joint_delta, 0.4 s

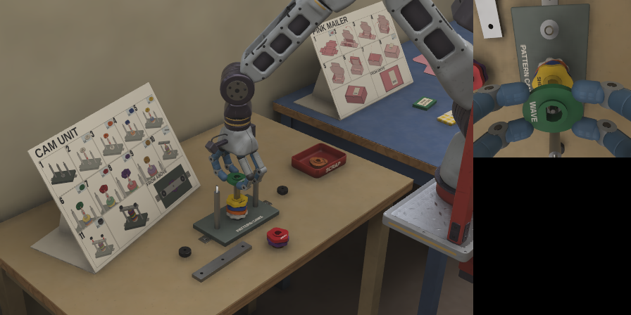R joints -43 34 105 0 41 44, 687 376 892, 0 0 -100, 100 -1 0, 34, tips 18 -26 130, 18 24 130, -18 25 130, -18 -25 130. Torso joints 394. Base. Camera -291 1374 1746, 61 -62 -49, -71 -70 1

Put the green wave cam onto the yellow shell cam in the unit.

R500509503500488500485t500505497i500491497m500490496r500511495
